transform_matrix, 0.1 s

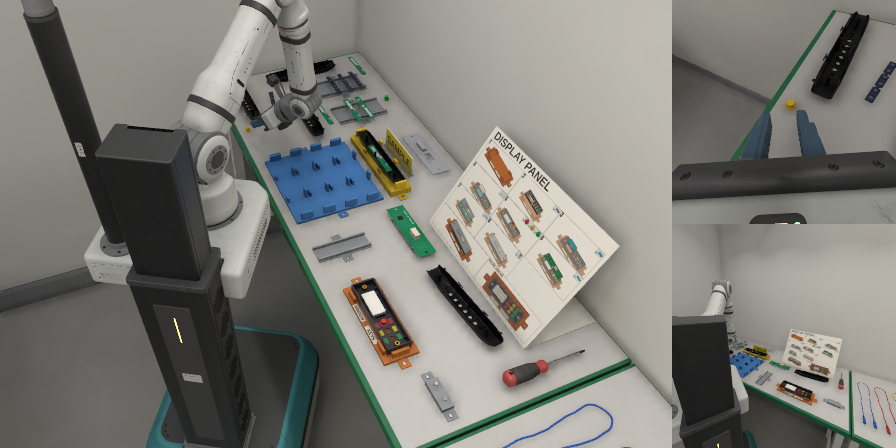R 515 -6 71, 37 70 -60, 89 -45 3, 28. Base. Camera -923 -446 1127, 70 10 -70, 15 -99 0
matrix: 0.252 0.893 0.373 0.515 0.549 -0.449 0.705 -0.006 0.797 0.027 -0.604 0.071; gripper: 0.028
base: 0.000 0.000 0.000

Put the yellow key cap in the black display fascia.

matrix: 0.308 0.851 0.426 0.530 0.505 -0.526 0.685 0.004 0.806 0.004 -0.592 0.063
